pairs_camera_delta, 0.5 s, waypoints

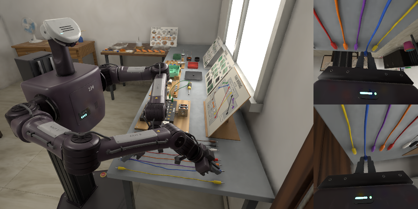R 247 268 748, 72 58 38, 5 -59 81, 10. L -144 240 821, -69 65 32, -2 42 -91, 10. Base. Camera 657, -1 -86 -50

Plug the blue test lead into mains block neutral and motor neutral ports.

R: position x=-37 y=-63 z=-55 rotation rx=+27.3 ry=+12.9 rz=+11.6 grip=-10 | L: position x=+40 y=-90 z=+2 rotation rx=-22.9 ry=+11.1 rz=+1.6 grip=-10 | base forward=+0 left=+0 turn_left=+0.0
